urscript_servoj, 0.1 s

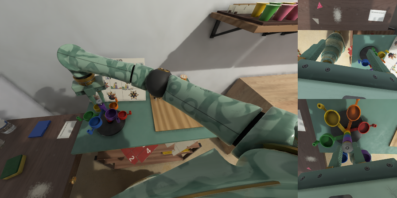R joints 83 -12 -68 55 112 -129 -72, 504 85 214, 0 -1 -100, 1 -100 1, 28. L joints 112 78 -83 116 -130 140 -131, 361 387 347, 0 0 -100, 89 -45 0, 110. Torso joints 382. Base. Camera 124 -28 577, 62 -24 -75, -36 -93 0
servoj([1.4502, -0.2047, -1.1864, 0.9661, 1.9551, -2.2521, -1.2561]) # right
rq_move(190) # right
servoj([1.9591, 1.3680, -1.4535, 2.0328, -2.2701, 2.4516, -2.2793]) # left
rq_move(0) # left
set_torso([0.382])
set_base([0.000, 0.000, 0.0000])

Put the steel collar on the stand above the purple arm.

servoj([1.4325, -0.2028, -1.1896, 0.9697, 1.9326, -2.2368, -1.2669]) # right
rq_move(197) # right
servoj([1.9594, 1.3681, -1.4533, 2.0336, -2.2700, 2.4520, -2.2789]) # left
set_base([0.000, 0.000, 0.0002])
